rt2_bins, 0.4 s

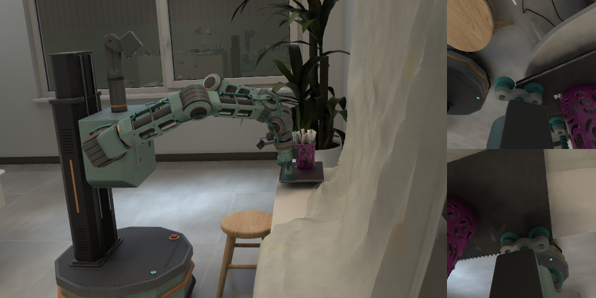R 690 -89 614, 13 6 -99, -1 -100 -6, 0. L 671 70 616, 6 -3 -100, 70 -71 6, 0. Camera 727 -1664 1114, -16 96 -24, 99 15 -6

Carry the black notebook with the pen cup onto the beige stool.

0 121 136 129 128 128 128 255 120 137 129 128 128 128 255
